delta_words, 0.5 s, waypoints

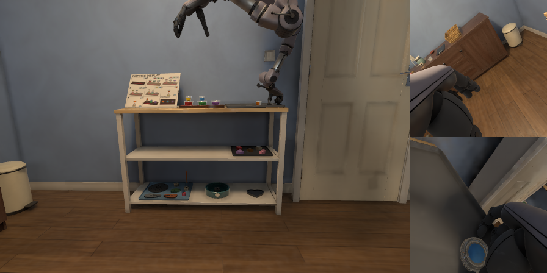R 491 108 1551, 0 100 0, 89 -1 45, 33, tips 15 13 111, 24 79 112, 5 43 74, -11 40 66, -27 38 59. L -46 -228 924, 0 100 0, 100 0 -2, 96, tips 15 12 123, 26 -105 124, 5 -106 125, -16 -106 122, -40 -102 103. Base. Camera 913, 0 20 98, 100 2 0

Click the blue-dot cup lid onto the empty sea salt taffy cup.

R left 1 down 2 tipaway 0 close 9t500507498i500494497m500500500r500500500l500500500 L right 0 B500500500
